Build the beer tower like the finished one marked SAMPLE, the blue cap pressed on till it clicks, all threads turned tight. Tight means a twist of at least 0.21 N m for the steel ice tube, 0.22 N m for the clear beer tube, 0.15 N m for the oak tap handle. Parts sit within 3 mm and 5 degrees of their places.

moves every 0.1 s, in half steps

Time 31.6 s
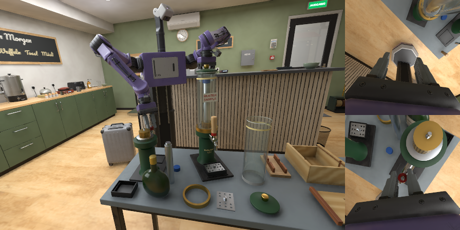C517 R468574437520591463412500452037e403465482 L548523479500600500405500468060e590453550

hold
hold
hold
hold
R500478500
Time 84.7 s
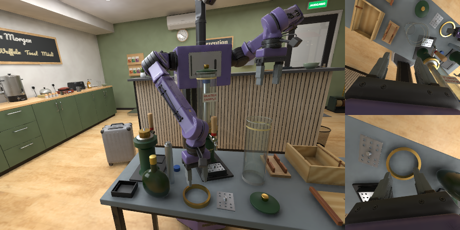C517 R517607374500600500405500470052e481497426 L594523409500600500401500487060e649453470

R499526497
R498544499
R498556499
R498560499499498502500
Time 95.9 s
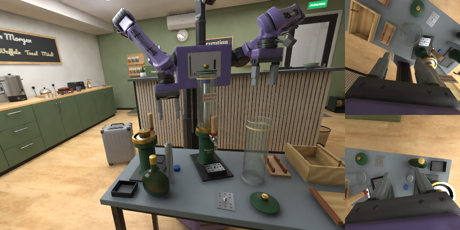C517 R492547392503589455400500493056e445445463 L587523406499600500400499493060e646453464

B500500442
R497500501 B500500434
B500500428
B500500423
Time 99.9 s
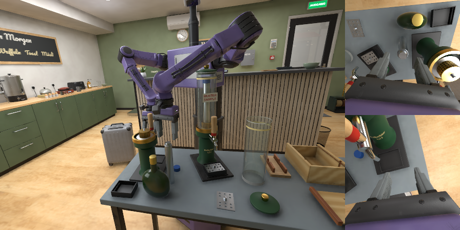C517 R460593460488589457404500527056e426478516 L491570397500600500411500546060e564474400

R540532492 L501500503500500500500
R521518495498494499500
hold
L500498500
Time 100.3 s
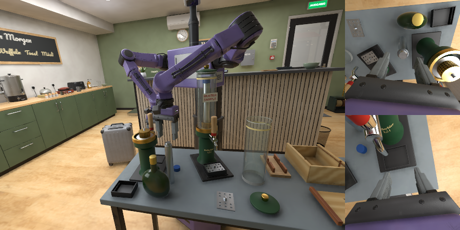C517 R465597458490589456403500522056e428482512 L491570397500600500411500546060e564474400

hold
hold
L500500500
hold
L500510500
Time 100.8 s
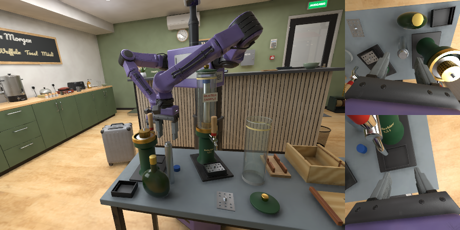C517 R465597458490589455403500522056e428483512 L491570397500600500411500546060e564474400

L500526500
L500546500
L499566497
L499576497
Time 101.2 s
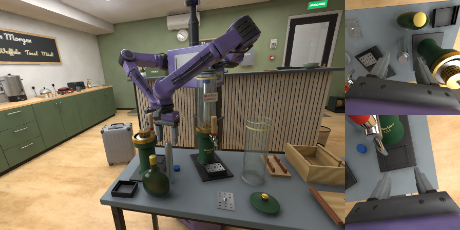C517 R465597459490589455403500522056e428483512 L491577397500600500411500546060e563477400

L500578500
L500570500
L500556500
L500540500
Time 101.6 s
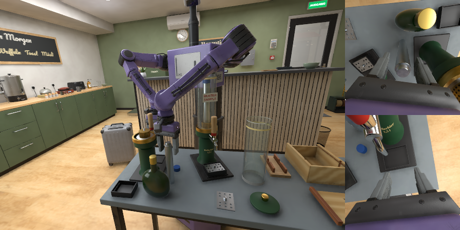C517 R465597459490589455403500522056e428483512 L491587397500600500411500546060e559483399

L500526500
hold
hold
L500502500
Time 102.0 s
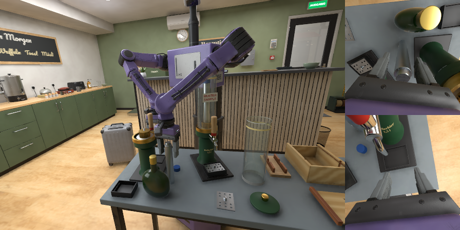C517 R465597459490589455403500522056e428483512 L491590397500600500411500546060e558485399

hold
L500500500500500500460
L500500500500500500460
L500500500500500500460
L500500500500500500468
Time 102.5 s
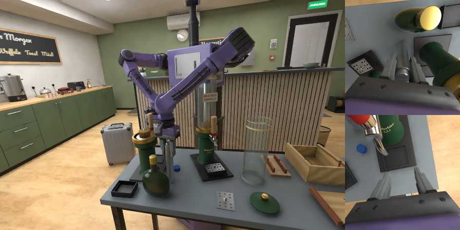C517 R465597459490589455403500522056e428483512 L491590397500600500411500546031e558485399

hold
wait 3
L500476500
L499452502500496500500
L494416504497480501500
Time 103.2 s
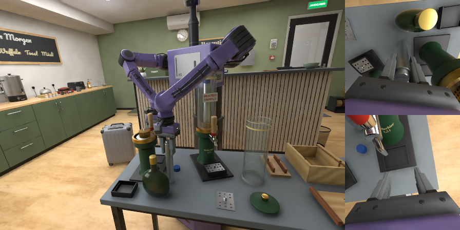C517 R465597458490589455403500522056e428483512 L490586397500600500411500545031e559484399

L488390510496458500500
L477372515493434502500
L472362517493418502500
L469358520491406501500
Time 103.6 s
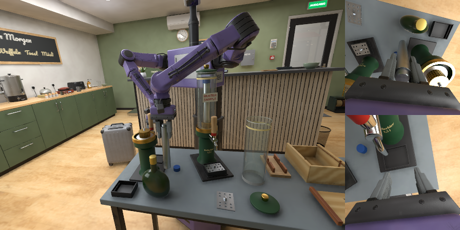C517 R465597458490589455403500522056e428483512 L487567399500600497401500514031e562474400

L468356522491402501500
L467356524492398499500e481426533
L464358527493396497500
L456362530494394498500
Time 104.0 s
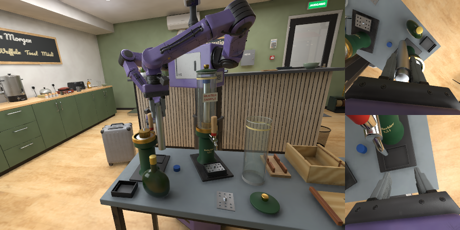C517 R465597458490589455403500522056e428483512 L483548402503600493406500467031e560463405

L446368539498392499500
L434384550503392503500
L425404557506396507500
L422430558506404511500
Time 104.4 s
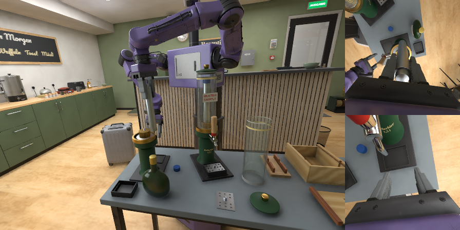C517 R465597458490589455403500522056e428483512 L472528409505600496444500417031e553456411

L425456555506418513500
L444486541505440510500
L462508526503462508500
L482516513502480505500
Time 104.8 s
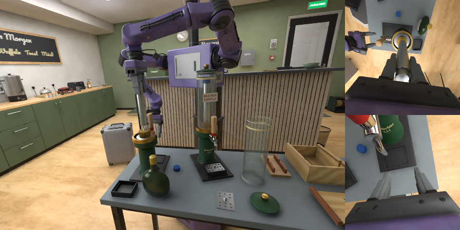C517 R465597459490589455403500522056e428483512 L463525415501600500473500404031e546456414

hold
L499506502
hold
hold
L501504503
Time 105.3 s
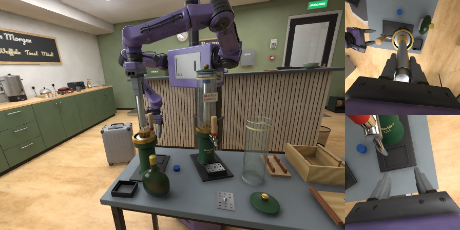C517 R465597459490589455403500522056e428483512 L463527416500600500476500403031e546457414

L506510502
L506514502
L506512502
L504510501
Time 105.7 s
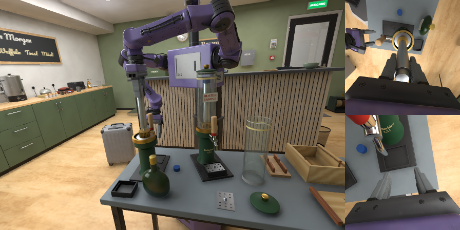C517 R465597458490589455403500522056e428483512 L464529416500600500476500403031e546458413

L502508501
L500512500
L500514500
L500514500
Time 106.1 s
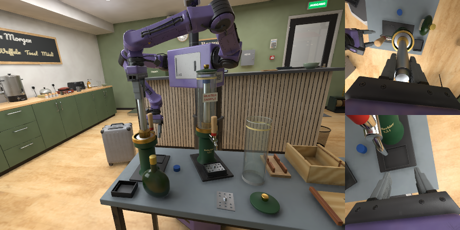C517 R465597459490589455403500522056e428483512 L464531416500600500476500403031e546459413

hold
hold
hold
hold
L501502503500530500500
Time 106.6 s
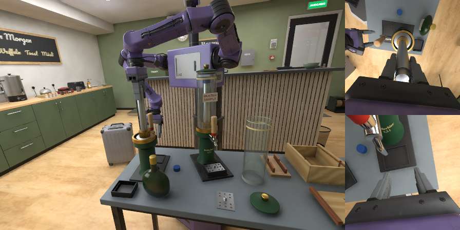C517 R465597459490589455403500522056e428483512 L463531416500600500476500403031e546459413

L501502503500562500500
L501502503500604500500
R500498500 L501502503500632500500
L501502503500652500500
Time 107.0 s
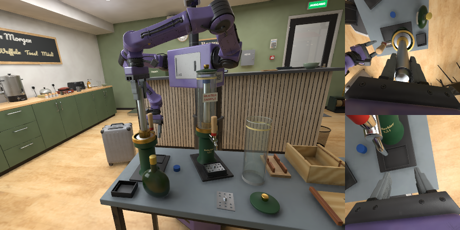C517 R465597458490589455403500522056e428483512 L463531416500600500446500416031e546459412

L501502503500660500500
L503502503500664500500
L502502505500666500500
L502502505500666500500
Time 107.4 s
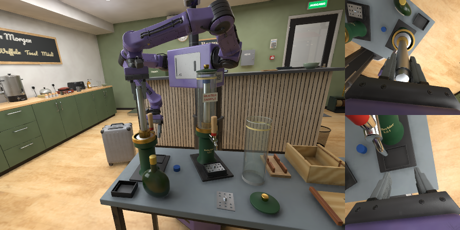C517 R465597458490589455403500522056e428482512 L463531416500600500400500495031e546460412

L504502506500666500500
L504502506500666500500
L505502504500668500500
L505502504500668500500
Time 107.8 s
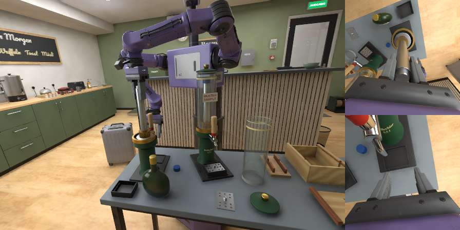C517 R465597458490589455403500522056e428482512 L463531416500600500432500573031e546461412

L505502504500668500500e502498501
L505502504500666500500
L506502502500666500500
L506502502500666500500
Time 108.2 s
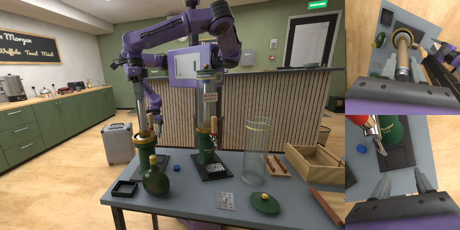C517 R465597458490589455403500522056e428482512 L463531416500600500513500599031e545461412

L506502502500666500500
L506502502500666500500
L506502500500666500500
L506502500500666500500
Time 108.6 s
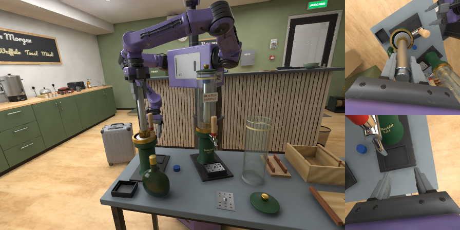C517 R465597459490589455403500522056e428482512 L463531416500600500584500554031e546461411

L504502500500666500500
L504502500500666500500
L504502500500662500500
L503502499500644500500
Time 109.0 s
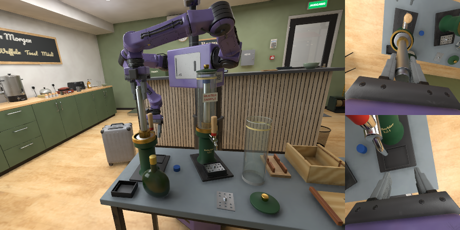C517 R465597459490589455403500522056e428482512 L463531416500600500595500470031e546462411

L503502499500618500500
L503502499500578500500
hold
hold
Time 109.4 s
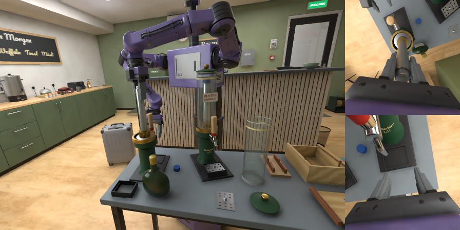C517 R465597459490589455403500522056e428482512 L463531416500600500570500428031e546462411

hold
hold
hold
L502504501500500500511
